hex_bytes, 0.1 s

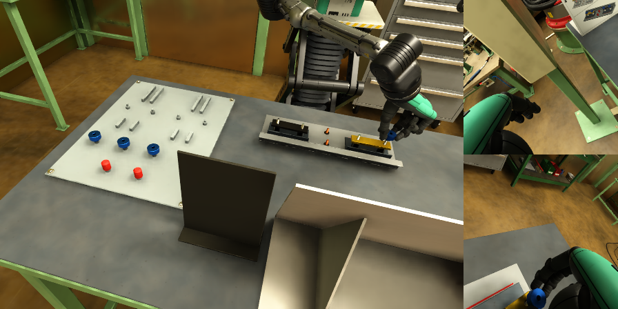R 379 401 507, 0 100 0, 95 0 30, 17, tips 15 30 124, 24 63 125, 5 62 125, -10 43 56, -22 41 51. L 809 227 629, 0 100 0, 10 0 100, 96, tips 15 12 123, 21 -106 124, 4 -106 125, -13 -107 122, -28 -104 102. Base. Camera 457, 4 69 72, 100 -6 0

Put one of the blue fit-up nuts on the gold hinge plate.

7F6803813800800800FA2800800800800800800800800800800800800800800800800800800800800800000800800800800800800800800800800800800800800800800800800
